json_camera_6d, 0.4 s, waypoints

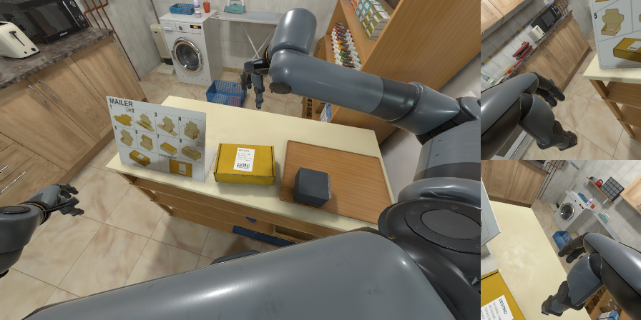R 39 -212 517, -4 51 86, -37 -81 46, 81, tips 17 -2 124, 28 96 125, 6 95 125, -17 95 121. L -548 141 529, -11 46 88, 66 70 -28, 60, tips 17 -8 124, 27 -85 125, 6 -85 125, -16 -86 121. Base. Head -12 55. Camera 1477, 0 -57 -82
{"right": {"position": [0.039, -0.212, 0.517], "rotation": [-0.929, 0.297, -0.221, -0.367, -0.810, 0.457], "gripper": 0.081, "thumb": [0.017, -0.002, 0.124], "index": [0.028, 0.096, 0.125], "middle": [0.006, 0.095, 0.125], "ring": [-0.017, 0.095, 0.121]}, "left": {"position": [-0.548, 0.141, 0.529], "rotation": [0.745, -0.547, 0.381, 0.657, 0.701, -0.278], "gripper": 0.060, "thumb": [0.017, -0.008, 0.124], "index": [0.027, -0.085, 0.125], "middle": [0.006, -0.085, 0.125], "ring": [-0.016, -0.086, 0.121]}, "base": [0.000, 0.000, 0.000], "head": [-0.209, 0.959]}

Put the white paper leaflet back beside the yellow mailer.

{"done": true}
